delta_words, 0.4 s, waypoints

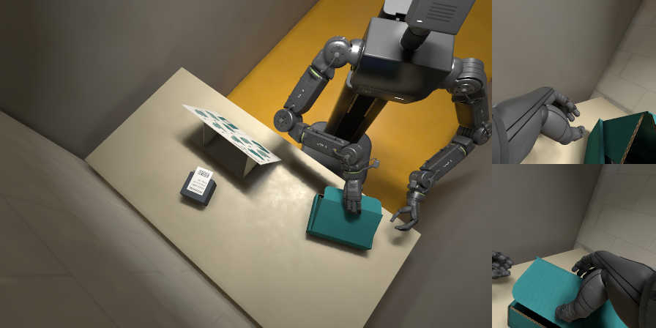R 364 1085 233, 34 88 -32, -29 -23 -93, 62, tips 12 2 104, 18 77 105, 3 77 105, -11 77 102, -23 77 91. L 513 1149 166, -82 39 -41, -42 9 91, 17, tips 13 -25 104, 17 -55 106, 3 -55 105, -10 -54 102, -23 -57 92. Base. Camera 1264, -5 94 35, 100 6 0

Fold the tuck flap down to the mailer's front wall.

R down 1 tipaway 0 close 1t500501500i500500500m500500500r501497500l500500500 L left 33 down 30 near 89 tipnear 1 cw 18 tipright 5 close 13t500496500i500509500m500508500r500511500l500510500 B500500500
